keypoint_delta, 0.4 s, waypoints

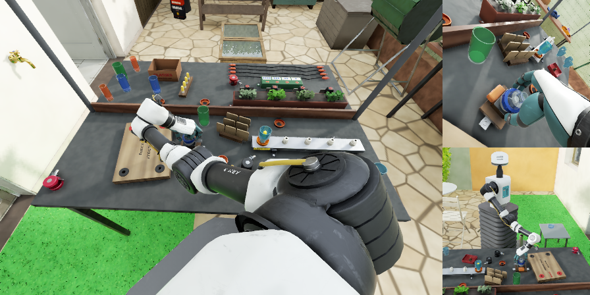R -145 647 521, 0 100 0, 97 0 25, 58, tips 14 10 125, 24 83 125, 7 83 125, -10 42 56, -22 42 52. Base. Head -43 54. Camera 1530, 0 81 58, 100 0 0

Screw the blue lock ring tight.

R501499500532500449465500552t501498500i499502500m500503500r500499505l501498507 B500500500 E503499
